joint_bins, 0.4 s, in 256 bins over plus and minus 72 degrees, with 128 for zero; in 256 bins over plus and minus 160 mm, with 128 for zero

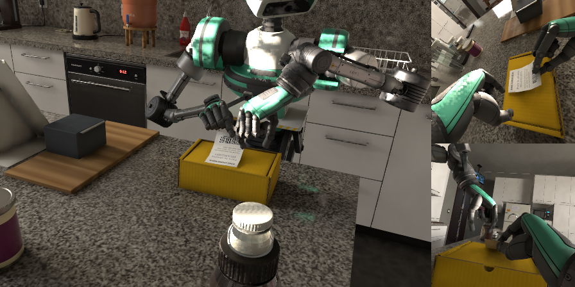R joints 24 32 -47 131 144 41 -92, 489 25 112, 68 59 -44, 61 -12 78, 0, tips 16 42 124, 17 53 125, 7 45 63, -10 43 56, -22 42 51. L joints 93 45 -70 93 93 -71 -10, 557 103 132, 0 1 -100, -55 84 1, 24, tips 15 -20 124, 15 -73 125, 7 -44 75, -10 -40 66, -21 -39 59. Torso joints 229. Base. Camera 1342 289 474, -86 -31 -40, -36 93 5

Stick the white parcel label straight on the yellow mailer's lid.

126 128 128 127 126 127 129 0 128 128 128 128 128 128 128 128 128 128 128 128 128 128 128 126 119 122 124 121 136 133 62 128 128 128 128 128 128 128 128 128 128 128 128 128 128 128 128 128 128 128
